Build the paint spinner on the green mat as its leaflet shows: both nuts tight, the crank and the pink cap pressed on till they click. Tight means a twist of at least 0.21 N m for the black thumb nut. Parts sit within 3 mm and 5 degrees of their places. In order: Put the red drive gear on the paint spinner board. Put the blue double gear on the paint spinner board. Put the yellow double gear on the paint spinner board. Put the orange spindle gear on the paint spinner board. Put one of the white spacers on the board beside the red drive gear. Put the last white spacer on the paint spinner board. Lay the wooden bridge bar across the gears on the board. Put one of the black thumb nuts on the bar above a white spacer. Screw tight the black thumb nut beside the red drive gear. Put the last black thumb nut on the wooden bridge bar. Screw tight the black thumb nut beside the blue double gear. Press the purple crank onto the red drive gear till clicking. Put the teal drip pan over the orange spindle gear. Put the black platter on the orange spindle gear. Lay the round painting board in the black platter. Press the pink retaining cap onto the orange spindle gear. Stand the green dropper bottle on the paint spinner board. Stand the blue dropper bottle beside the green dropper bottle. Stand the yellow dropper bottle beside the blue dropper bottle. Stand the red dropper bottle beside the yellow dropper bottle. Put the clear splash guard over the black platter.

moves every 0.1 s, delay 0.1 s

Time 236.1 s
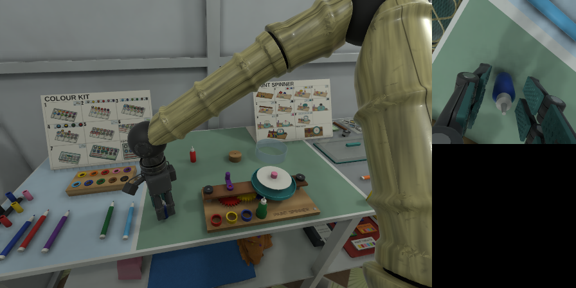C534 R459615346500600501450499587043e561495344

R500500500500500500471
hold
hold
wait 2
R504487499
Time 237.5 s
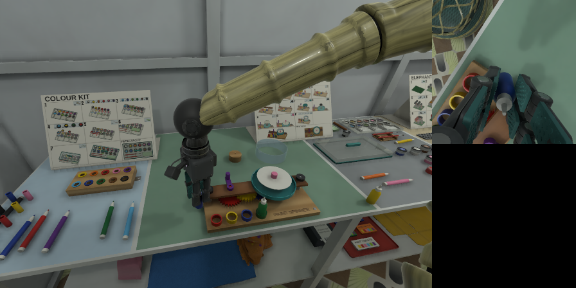C534 R491601344499600501450499587022e601494330

R554497496e557516476
R553499497e556520475
R550503497e552523476
R538510497e537520484
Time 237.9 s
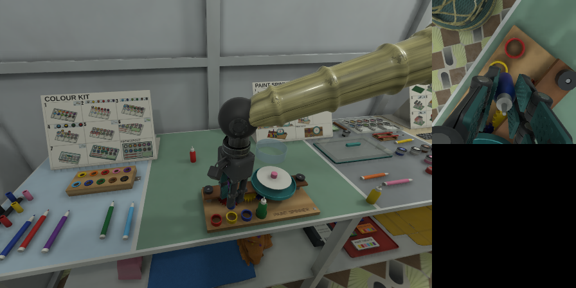C534 R512600342499600501450499587022e620500322

R524514498
R511511500
hold
R500500499
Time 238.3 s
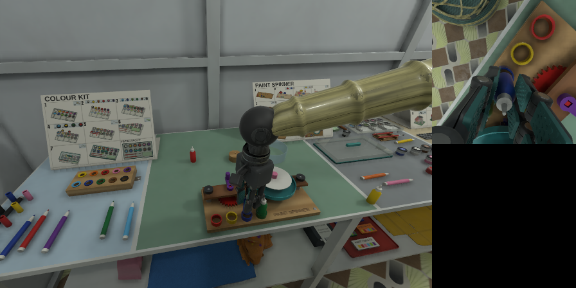C534 R521605342500600501450499587022e632507317

hold
hold
hold
R500503501
R500506501
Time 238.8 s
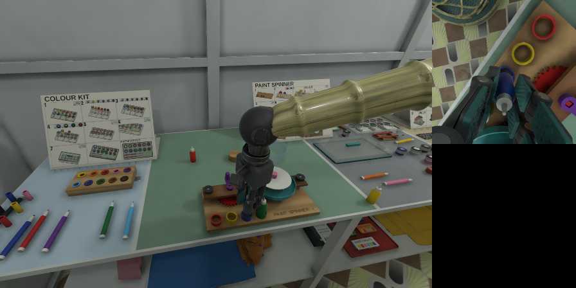C533 R521605342500600501450499587022e631507317

R500507500
R500507500
R499507500
R499507500
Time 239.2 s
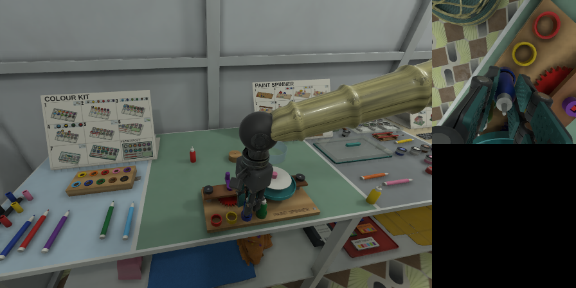C534 R521608342500600501450500587022e630508319

R500507500e500504504
R500506500
R500504500
hold
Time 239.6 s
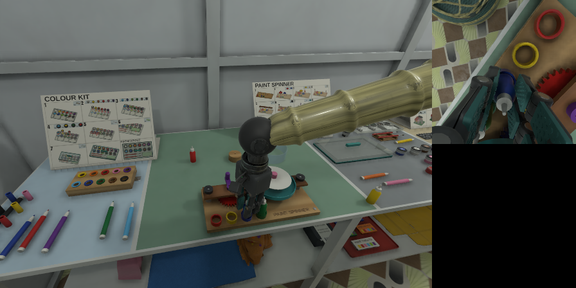C534 R521611342500600501450499587022e630509320

hold
R500500499500500500521
hold
hold
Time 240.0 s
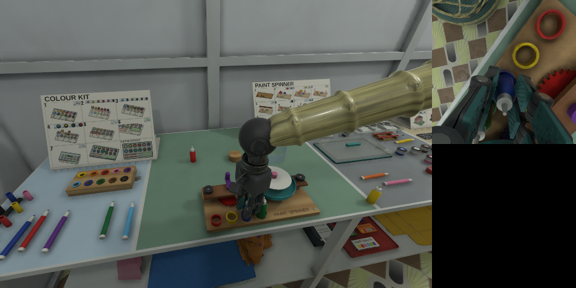C534 R521611342500600501450499587030e630509320

hold
R499498500
R500486500
R502473500e508497488
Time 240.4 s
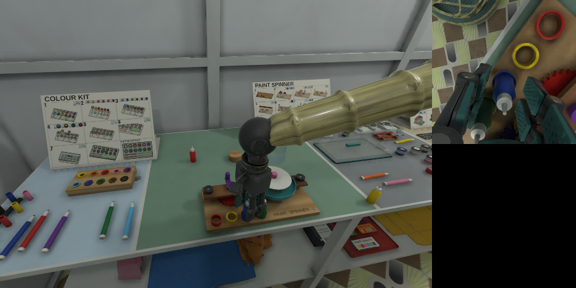C534 R521610342500600501450500587043e630508320

R512465502e520504479
R525465505e531512472
R540475506e541525470
R549487508e546537470
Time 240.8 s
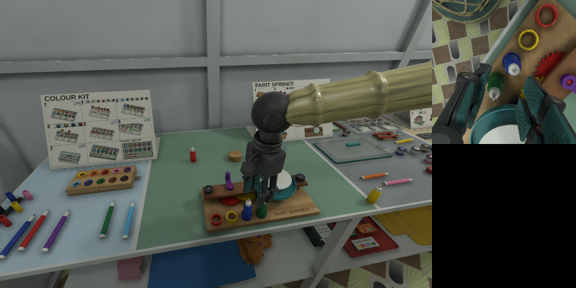C533 R531595344500600501450499587043e644514308

R553496509e546547471
R554502509e542553472
R554504509e539557473
R554504509e534561475
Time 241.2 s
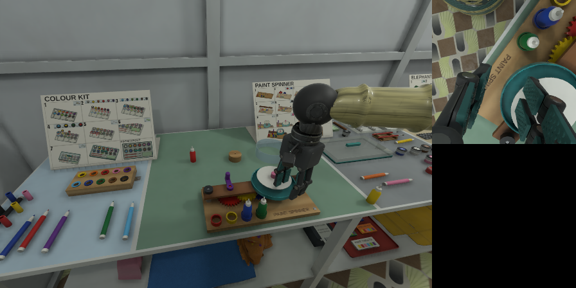C534 R554595347499600501450499587043e663537295

R554504509e530566476
R554505509e523569479
R554505509e518572481
R553504509
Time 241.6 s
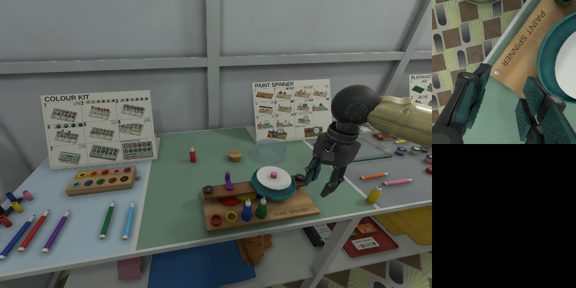C534 R575596351499600501450499586043e673561287

R553505508e508562483
R553505508e505544479
R552504507e503535479
R551504507e503530478
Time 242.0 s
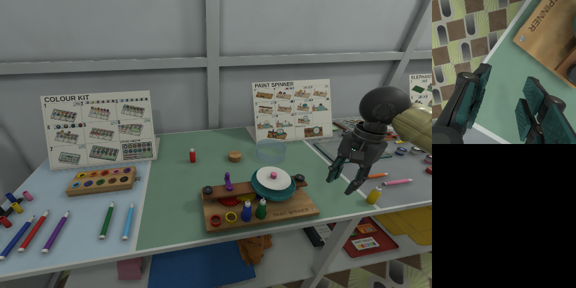C534 R593598354499600501449499586043e676585280

R540503505e503515481
R531502506e503502484
R529502504e502500485
R528501504e503502484
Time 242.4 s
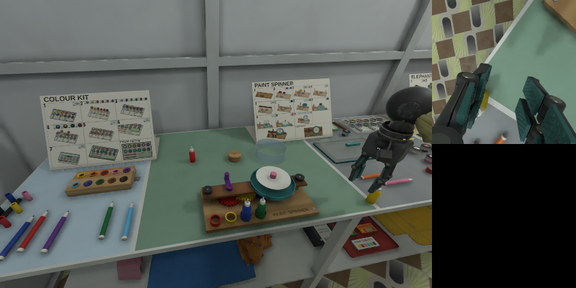C534 R612599357499600501450499586043e677594270

R528501505e502502486
R528502505e502500486
R527502504e501501489
R518501502e501500492
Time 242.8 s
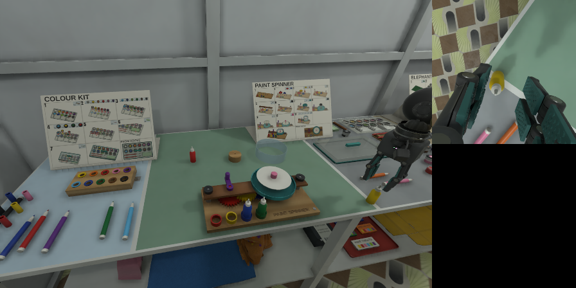C534 R624599359500600501450499586043e679594265

Re500500498
hold
R498499500
hold
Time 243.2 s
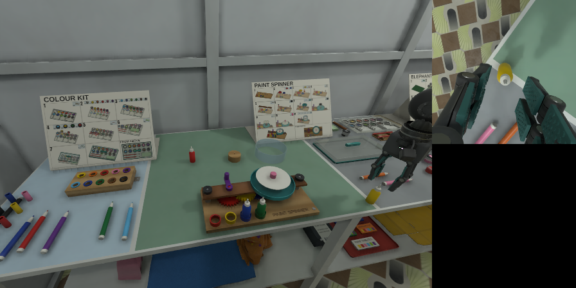C534 R626600359500600501450499586043e677595263

hold
R497499499
R496498499
hold
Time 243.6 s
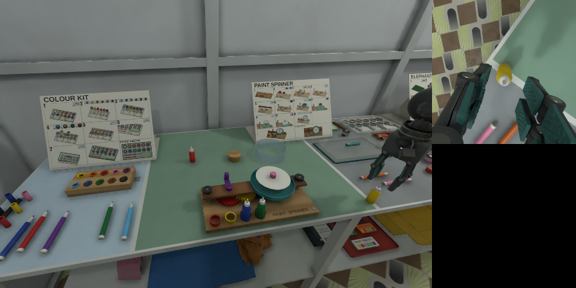C534 R626600359500600501450499587043e678594264

hold
hold
hold
R501509501
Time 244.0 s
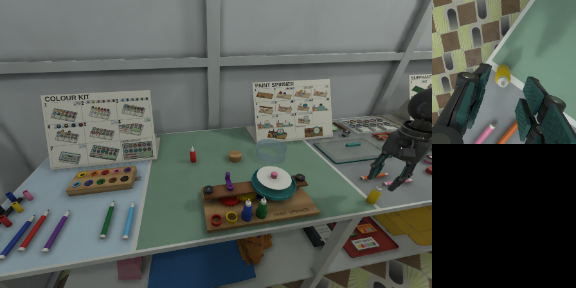C533 R626599359500600501450499586043e679594264

R500517501
R500522500
R500524500
R499523500
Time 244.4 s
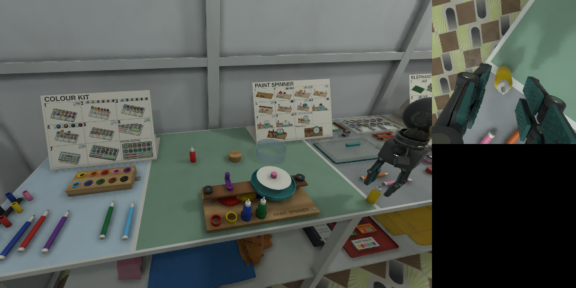C534 R627607360500600501450499587043e679596262

R499519500
R499513499
R500507499
hold
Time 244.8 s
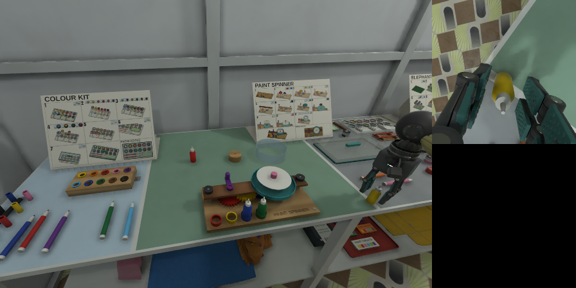C534 R627615360500600501450499586043e679598259

hold
R499499500500500500460
R499499500500500500460
R499499500500500500462
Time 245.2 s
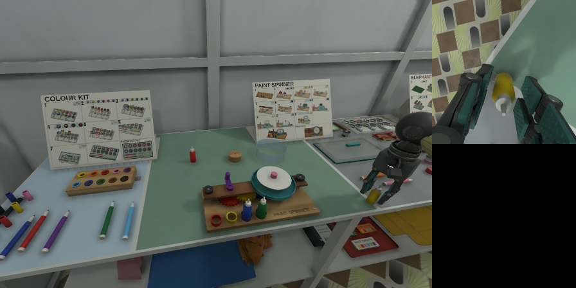C534 R627615360500600501450499586029e679598258

hold
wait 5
R500500500
R501500500
R501500500
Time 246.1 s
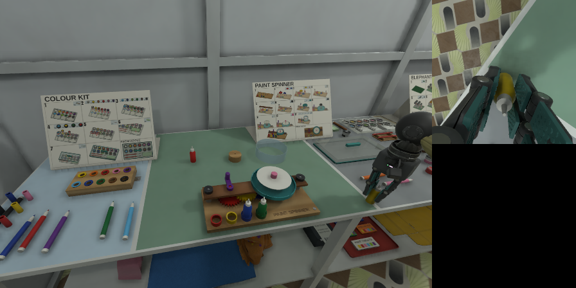C534 R627615360500600501450499586022e679598258

hold
hold
R492490498
R483480497
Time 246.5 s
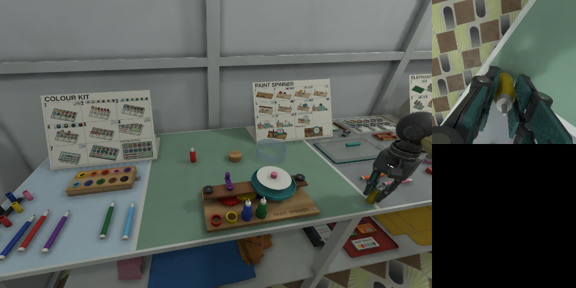C534 R627615360500600501450499586022e679598258

R468477495
R455479492
R448481491
R446483491
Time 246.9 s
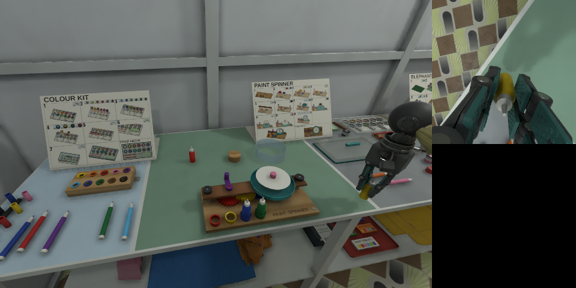C534 R611606357500600501450499587022e677591268

R446485491
R446486492
R448486492
R450487492
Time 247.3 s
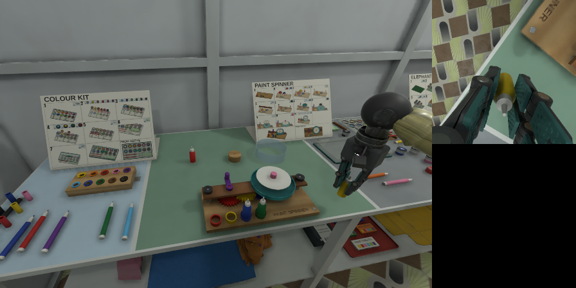C534 R589599353501600501450500586022e676579282

R450487491
R447486491499499501500
R446485491
R447485491
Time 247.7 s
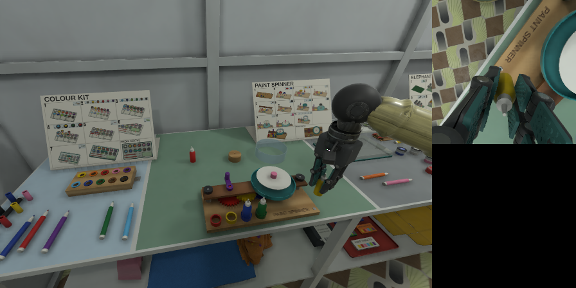C534 R567594349501600500449500586022e669564298

R447486491e475463538
R447486491e472464538
R447486492e469464537
R447486491e465462535
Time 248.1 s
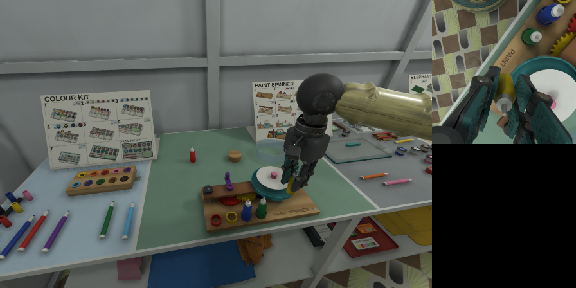C534 R548589346501600500449500586022e660551310

R446489491e462463534
R446494491e460466533
R448504491e458471532
R452515492e460479531
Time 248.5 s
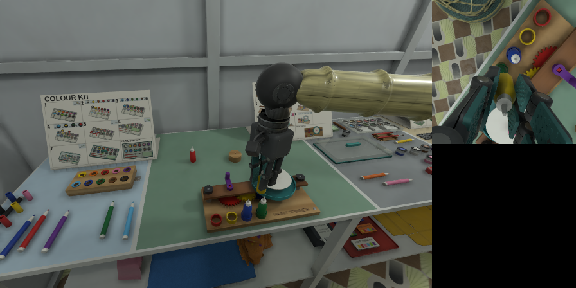C534 R525584342501600500449500586021e644535326

R465530495e470494526
R480542497e483507520
R492541498e493513514
R498532500e498513509
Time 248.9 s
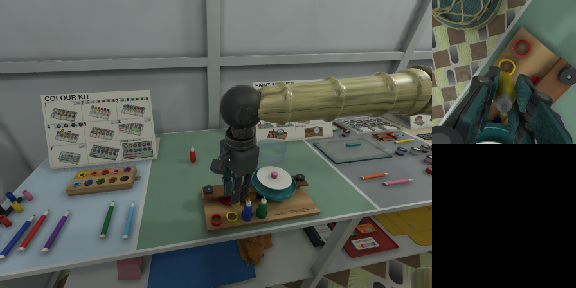C534 R510598339501600500449501586021e629532339

R499517500
hold
R500500500
hold
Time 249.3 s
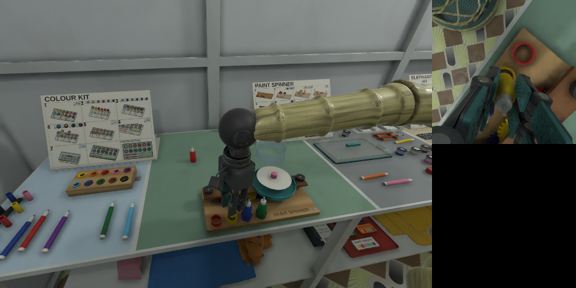C534 R510605340500600500449500586021e629534340

hold
hold
R499503500
R498506500500501500500
R499507500
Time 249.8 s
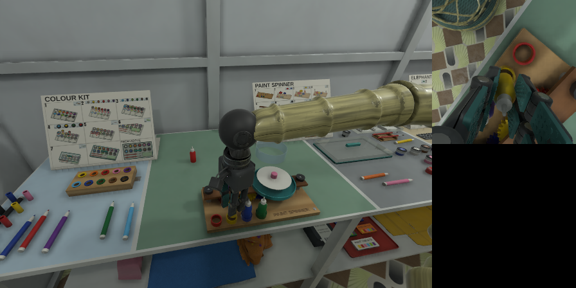C533 R509606340500600500449500586021e629534340

R499507500
R500507500
R500507500
R500507499
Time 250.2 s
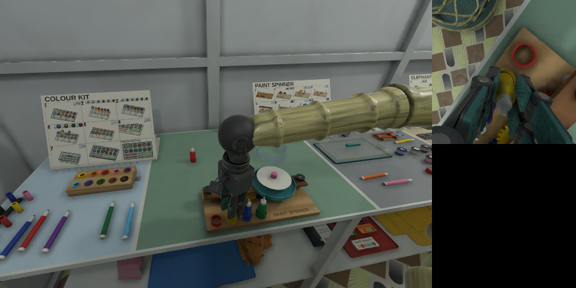C534 R509609340500600500450500586021e629535341

R500506499
hold
R499501500
hold
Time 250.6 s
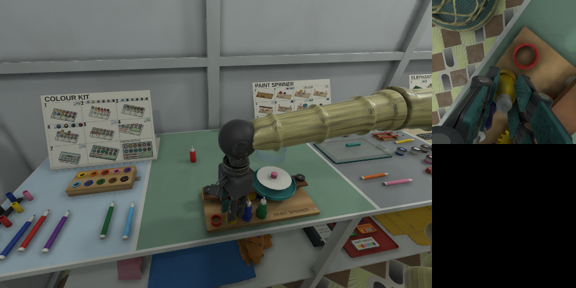C534 R509611340500600500450500586021e628536341

hold
R500499500500500500522
hold
hold
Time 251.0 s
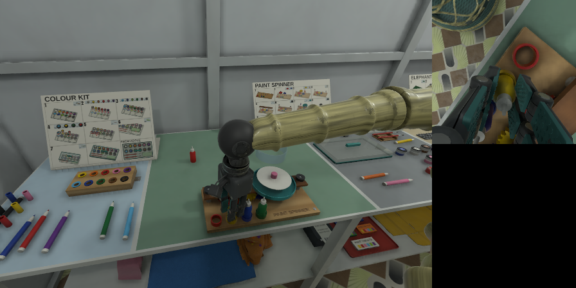C534 R509611340500600500450500586030e628536341

hold
R500498499
R500487499e501497497
R498473502e501492495
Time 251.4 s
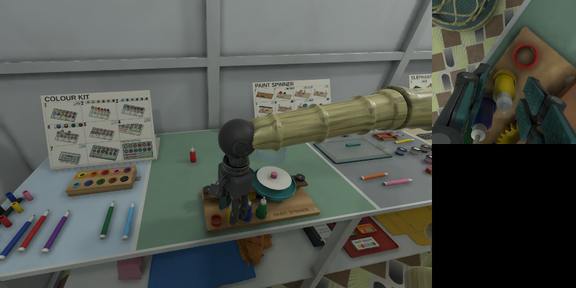C534 R509609340500600500450500586044e629535341

R494462510e497486495
R489459520e491484499
R484469533e484487506
R479482544e477492514
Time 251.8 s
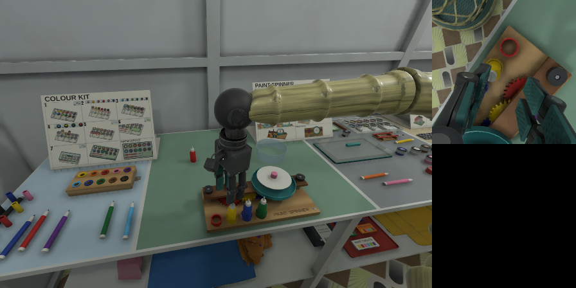C533 R506594346500600500450500587044e627530340

R476494549e473497518
R475501550e472500520
R475506550e472502520
R475508550e471504520
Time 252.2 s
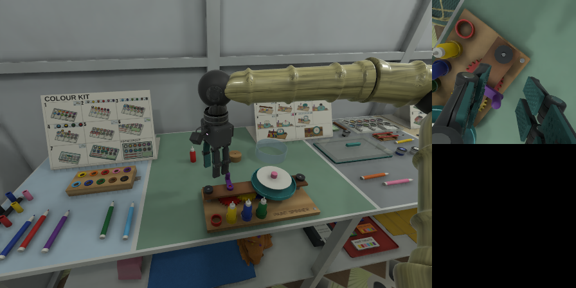C533 R495592370500600499450501586044e613529349

R476509549e470505519
R476509549e470506519
R475509550e468507519
R475510550e467507518
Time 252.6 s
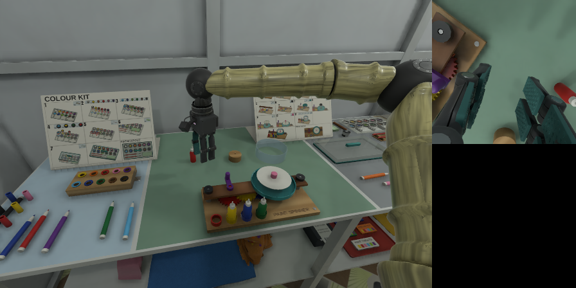C533 R486595388500600499450501586044e603531355

R476510549e467509517
R477509547e467508515
R480508540e471507512
R485506530e478505509
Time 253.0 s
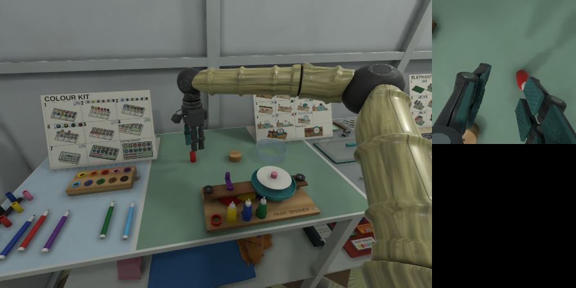C534 R475598410500600499450501586044e586534364

R492503516e489504505
hold
hold
R500500500
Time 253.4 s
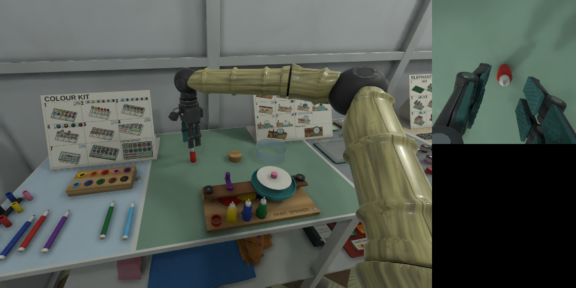C534 R473599415500600500450500586044e582536365

R500502500
R500509500
R500516501501500500500
R500522501
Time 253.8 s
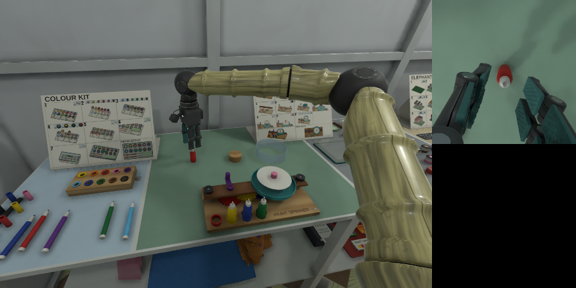C534 R473603415500600501450500586044e583537366

R500525500e501512504
R500524500e501513504
R500520500e500509503
R500513500e500506502
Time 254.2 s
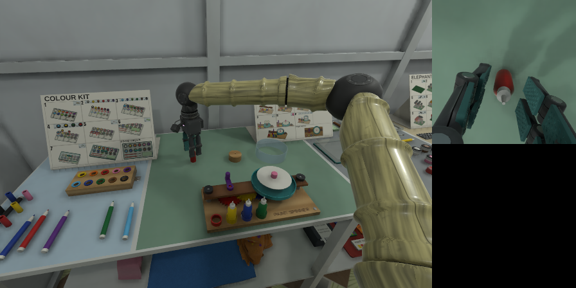C534 R473612415500600501450499586044e583540367

R499506499
R500502500
R500500500
R500500500500500500460
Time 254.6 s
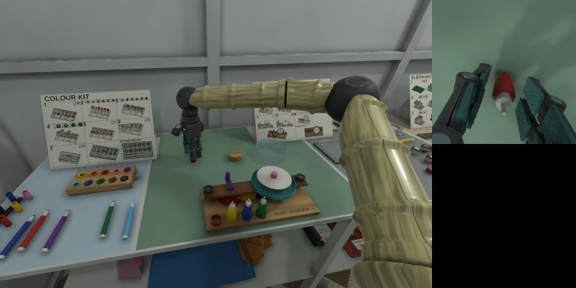C534 R473614415500600501450499586044e583542367

R499500499500500500460
R500500500500500500460
R500499500500500500470
hold
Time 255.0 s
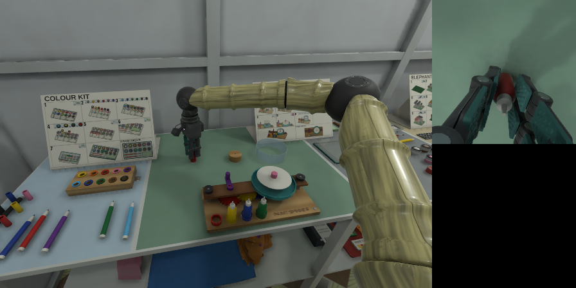C534 R473615415500600501450499586022e583541367

hold
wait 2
R501488495
R503476488e508489494
R508471474e516487491
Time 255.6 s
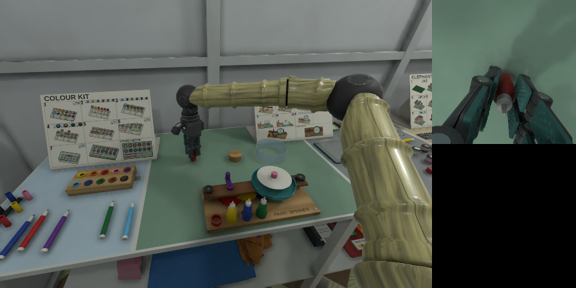C534 R474610413500600501450499586021e584539366

R512474462e523485487
R515480454e526484485
R516485451e526489486
R516487450e525490486
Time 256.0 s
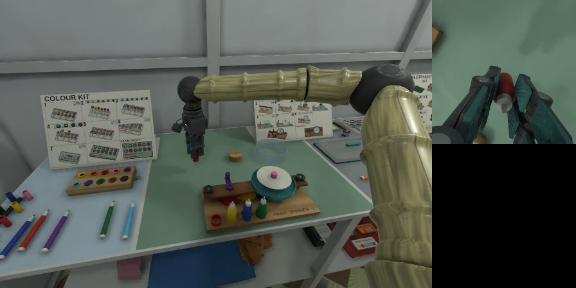C533 R480601395500600502450498586021e595533360

R516488450e524490485
R515487450e522490485
R515488449e522491485
R516488449e521491485
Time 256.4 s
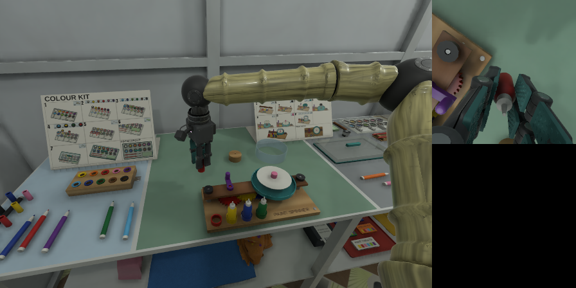C534 R487595373500600502450498586021e605529353

R516490449e520492485
R516493449e519493485
R516498450e517495487
R515509452e515499490
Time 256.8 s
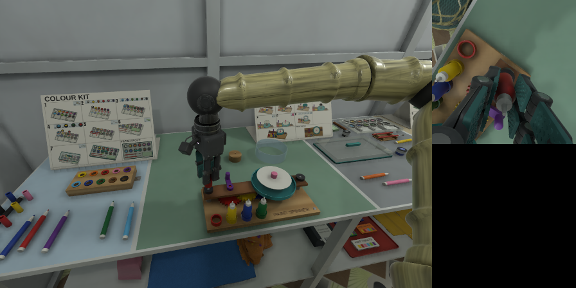C534 R494593351500600502450498586021e614526347

R513520457e511503495
R509528471e505508501
R504528486e501510505
R501518495
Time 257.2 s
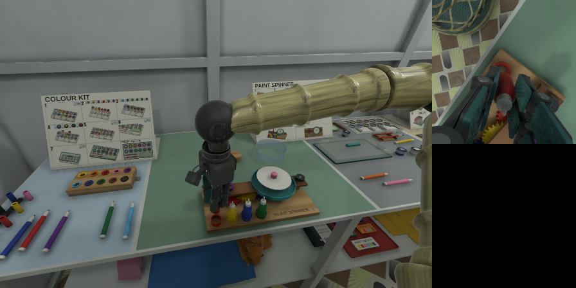C533 R498602339500600501450499586021e617527346

R500506498
hold
hold
hold
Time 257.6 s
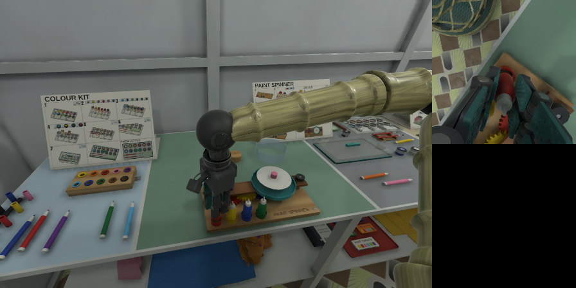C533 R498605338500600501450499586021e617529347

hold
R499503500
R499506501
R500507501
R500507500
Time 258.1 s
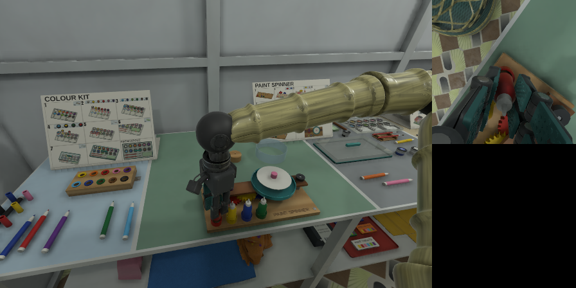C534 R498607338500600501450499586021e616529347

R500507499
R499507499
R499506500
R500506500
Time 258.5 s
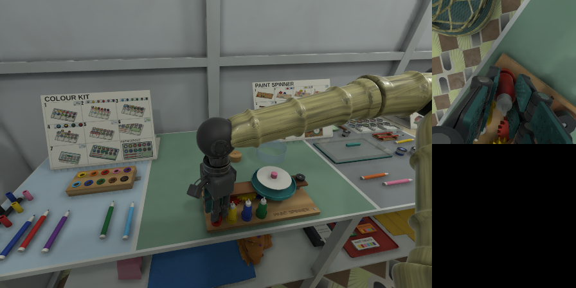C534 R498609338500600501450499586021e616530348

R500504500
hold
hold
R500500499500499500522
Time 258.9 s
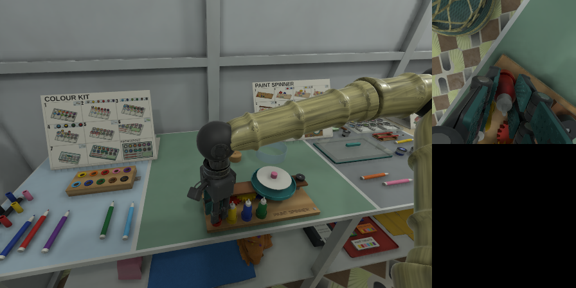C534 R498611338500600501450499586021e616530348

hold
hold
hold
R499497500e500502501
